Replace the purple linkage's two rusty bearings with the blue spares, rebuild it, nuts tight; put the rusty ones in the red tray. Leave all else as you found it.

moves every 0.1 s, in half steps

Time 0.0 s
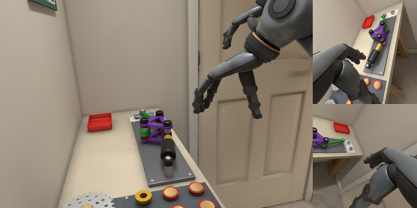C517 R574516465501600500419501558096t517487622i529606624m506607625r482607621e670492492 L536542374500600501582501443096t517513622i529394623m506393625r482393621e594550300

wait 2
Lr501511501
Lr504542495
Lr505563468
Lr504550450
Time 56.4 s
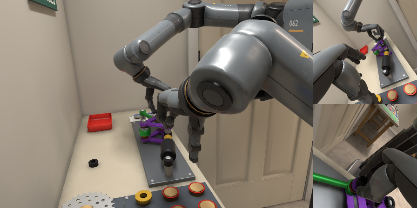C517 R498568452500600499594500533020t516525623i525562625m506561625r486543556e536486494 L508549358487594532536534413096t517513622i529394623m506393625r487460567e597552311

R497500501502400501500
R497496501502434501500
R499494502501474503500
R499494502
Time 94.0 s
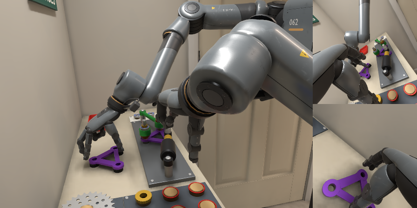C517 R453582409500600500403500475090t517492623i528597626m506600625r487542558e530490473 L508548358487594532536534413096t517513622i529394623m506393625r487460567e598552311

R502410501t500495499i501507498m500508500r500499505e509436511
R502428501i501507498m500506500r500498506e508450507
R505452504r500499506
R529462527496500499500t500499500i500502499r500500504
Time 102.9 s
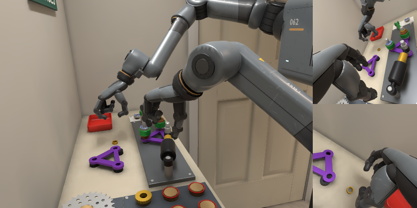C517 R456570444502599488402500479022t517520608i526573609m506544574r487540565e542476502 L499555385484598514575522438055t517490624i527418625m506418625r487460567e590557323

R530456613500510500500m500500501e566480579 L466522609492446491500t500495500i500503500m500504500r500500499e442512592
R532472625498512499500m500500501 L467520611492446491500t500499500i500500499m500501500r500499500
R530488618498510499500 L468520609493446489500t500495500i500502500m500502500r500500499e432482591
R527494610500510500500e562506554 L467522607496446488500t500501499i500498500m500498500r500500501e420458575
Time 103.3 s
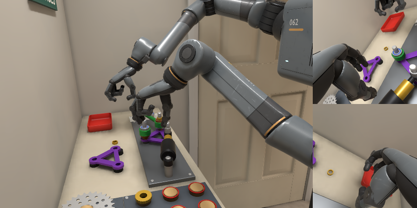C517 R462563469501599487401499487022t517519608i526573609m506544575r487540566e556473517 L491560409489599504595511472052t517488624i527419624m506420625r487459566e576557343

R526494606503510499500 L465524600497446489500e418440570
R527494602501508498500 L466520596499448491500e423430573
R524494592500508500500 L470516589499454491500e435428575
R520496574501508498500 L477514568500464494500e456440570
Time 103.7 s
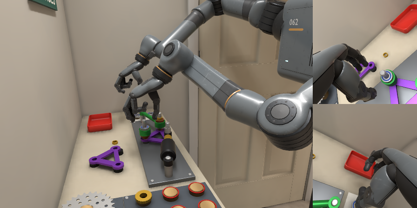C517 R467561492500599487400499494023t517519608i526573609m506544575r487540566e569474526 L484565430498600500600502509054t517489623i527418625m506418625r487460567e559542360

R513496551e528510518 L484508547501474496500r500500499e479462556
R505496523 L493504521
L499502504
L501500498502500501500
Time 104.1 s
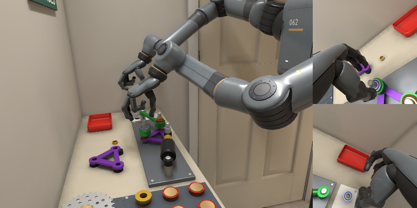C517 R469561499501599488400500496023t517519608i526573609m506544575r487540566e572475529 L482566436500600500598500521054t517489623i527418625m506418625r487460566e556537367

hold
hold
L506530500
L511562499
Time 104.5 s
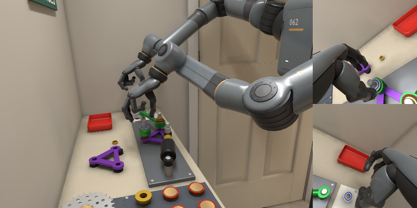C517 R469561499501599488400501496023t517519608i526573609m506544575r487540566e572475529 L483569436500600500598500521054t517489623i527418625m506418625r487460566e557538367

L507566498
L504554499
L503532499
R502500501
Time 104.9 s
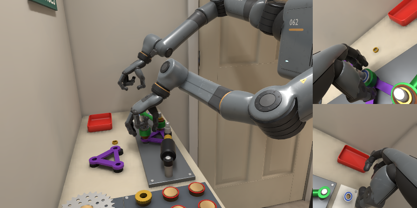C517 R469561499501599488400501496023t517519608i526573609m506544575r487540566e572475529 L484580436500600500598500521054t517489623i527418625m506418625r487460566e560542366

L500500500
hold
Lt500496500i500503500m500503500
Lt500494500i500505500m500505500
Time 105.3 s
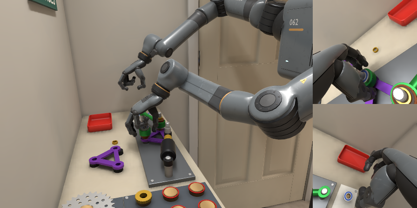C517 R469561499501599488400501496023t517519608i526573609m506544575r487540566e572475529 L484580436500600500598500521051t517487623i527419625m506420625r487460566e560542367

Lm500505500
Lt500496500i500505500m500505500
Lt500497500i500505500m500505500
Lt500502500i500505500m500505500
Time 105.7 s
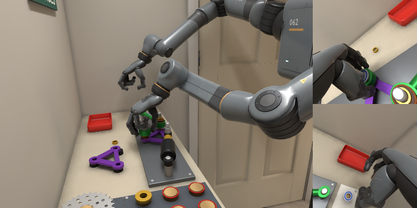C517 R469561499501599488400501496023t517519608i526573609m506544575r487540566e572475529 L484580436500600500598500521040t517483623i526426625m506426625r487460566e560542367

Li500505500m500505500
Li500505500m500505500
Li500505500m500505500
Li500505500m500502500
Lt500495500i500502500m500502499
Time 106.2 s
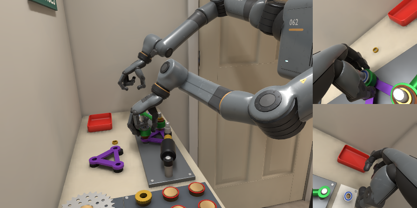C517 R469561499501599488400501496023t517519608i526573609m506544575r487540566e572475529 L484580436499600500598500521037t517485623i525431625m506431625r487460566e560542367

Lt501478496i499509497m500509496r500500498
Lt503462489i499517494m500517492r500500497
Lt503465490m500516493r500500497
Li499518494m500518493r500500497
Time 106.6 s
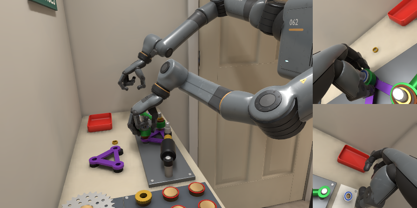C517 R469561499501599488400501496023t517519608i526573609m506544575r487540566e572475529 L484581436500600500598500521032t516481623i525432624m506432624r487460564e560542367

Lr500500497
Lt504466489r500500497
Lt504464489r500500497
hold
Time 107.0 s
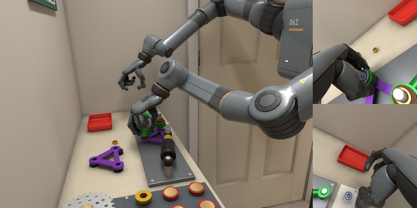C517 R469561499501599488400501496023t517519608i526573609m506544575r487540566e572475529 L484580436500600500598500521032t516481623i525432624m506432624r487460560e560542367

L500496500t505462487i498519493m500519492r500499498
L500478500i498520494m500520492r500499498
L502456501t505461486i498520493
L502448501t505460485i498521493m500520491r500499499
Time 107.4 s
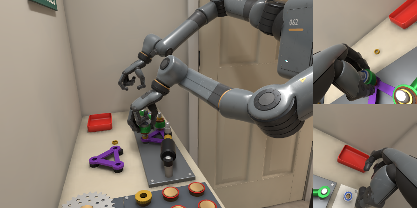C517 R469561499501599488400501496023t517519608i526573609m506544575r487540566e572475529 L484576436500600500598500521032t517481623i525433624m506432624r487459557e559541367

L502450501497500501500t505457484i498522492m500522490e486480497
L506468502492500512500t506454481i498525491m500524489r500499499
L508490503486500523500t506453480
L509500503484500528500
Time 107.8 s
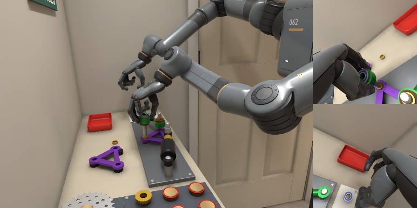C517 R469561499501599488400501496023t517519608i526573609m506544575r487540566e572475529 L484569437491599495597510521032t516481623i525432625m506432625r486458556e558539366

L509500503484500530500i498525490m500525488
L509500503484500530500
L509500505482500530500
L509502505482500530500
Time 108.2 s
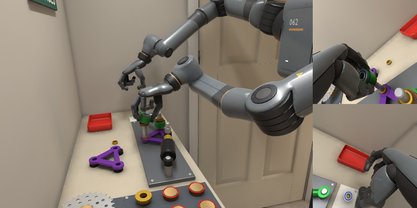C517 R469561499501599488400501496023t517519608i526573609m506544575r487540566e572475529 L485569437469593482592534518032t516480623i525432625m506431625r486457556e558540366

L509502503484500528500
L506500502490500518500t508456481i498527490m500527486
L502496501496500505500
L499486497508500488500i498528489m500529484
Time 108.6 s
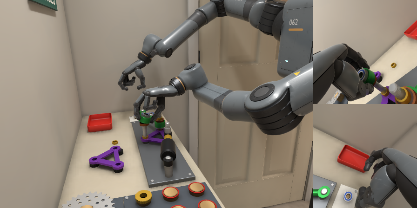C517 R469561499501599488400501496023t517519608i526573609m506544575r487540566e572475529 L486569438459588476588545515031t516479623i525431625m506431626r486457556e558540367

L493480496517500474500
L490480492520500465500i498526490m500526487e492490493
L489482494521502461500
L489486494523502461500
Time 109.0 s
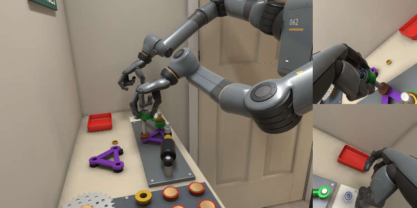C517 R469561499501599488400501496023t517519608i526573609m506544575r487540566e572475529 L485565437482598489596519520031t517480623i525432625m506432625r486457556e557538366

L491490495523500463500e492488499
L495494496514500477500e490486499
hold
hold
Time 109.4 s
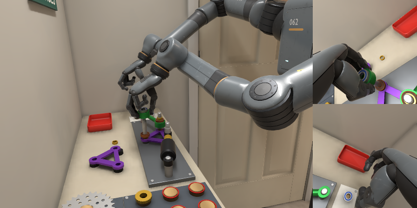C517 R469561499501599488400501496023t517519608i526573609m506544575r487540566e572475529 L484564436500600501598500521031t517480623i525432625m506432625r486457556e556537366

hold
R508500469500498500500 L503498473e492494468
R513502435500496500500 L504496444e484486434
R519502405502494501500 L503496421500498500500e484476408
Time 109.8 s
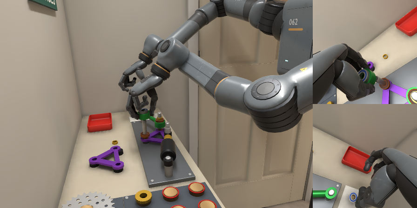C517 R471561492501599488400501495023t517519608i526573609m506544575r487540566e572475528 L484564431499600500598501521031t517480623i525432625m506432625r486457556e555535359

R525502388502492501500 L506496407e492478403
R526502382500490500500 L507494403e509494408
R526504382497490501500 L507494403e521506416
R526504382499490502500 L507494403e528506421
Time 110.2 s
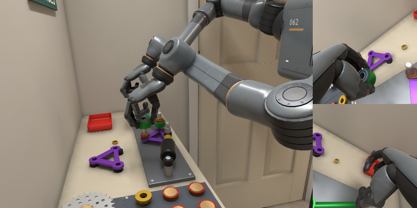C517 R476562467501599488401500488023t517519608i526573609m506544575r487540566e566476526 L486563410499600500598501521031t517480623i525432625m506432625r486457556e556533338

R528506383500490500500 L507496403
R525508386500490500500 L506496407
R523516398500492500500 L505496415
R518528428498494499500 L503496434
